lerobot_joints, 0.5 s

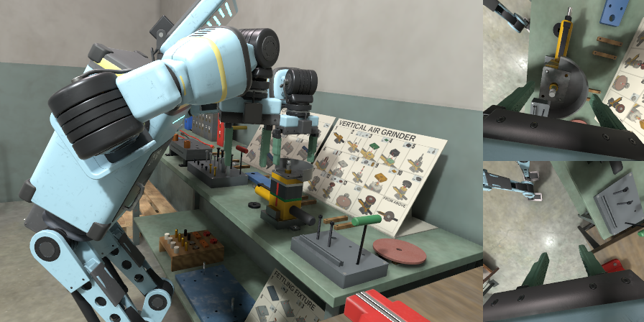R joints 152 74 -94 120 -67 110 -50, 374 -364 242, -1 -1 -100, 98 18 -1, 58. L joints 127 -1 -80 72 -86 102 -166, 506 -68 182, 2 0 -100, 87 50 1, 106. Torso joints 387. Base. Camera 379 -1048 407, -2 97 -24, 100 3 7
{"right_j1.pos": 152.4, "right_j2.pos": 73.5, "right_j3.pos": -94.0, "right_j4.pos": 119.7, "right_j5.pos": -66.6, "right_j6.pos": 110.2, "right_j7.pos": -50.1, "right_grip.pos": 53, "left_j1.pos": 127.0, "left_j2.pos": -1.2, "left_j3.pos": -79.8, "left_j4.pos": 72.2, "left_j5.pos": -85.6, "left_j6.pos": 101.6, "left_j7.pos": -165.6, "left_grip.pos": 96, "t1.pos": 387.4, "forward.pos": 0.0, "left.pos": 0.0, "turn_left.pos": 0.0}

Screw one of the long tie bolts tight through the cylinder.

{"right_j1.pos": 141.5, "right_j2.pos": 59.4, "right_j3.pos": -95.9, "right_j4.pos": 109.9, "right_j5.pos": -74.4, "right_j6.pos": 99.5, "right_j7.pos": -80.0, "right_grip.pos": 35, "left_j1.pos": 131.2, "left_j2.pos": 16.5, "left_j3.pos": -80.5, "left_j4.pos": 93.6, "left_j5.pos": -77.4, "left_j6.pos": 101.6, "left_j7.pos": -146.1, "left_grip.pos": 96, "t1.pos": 387.7, "forward.pos": 0.0, "left.pos": 0.0, "turn_left.pos": 0.0}
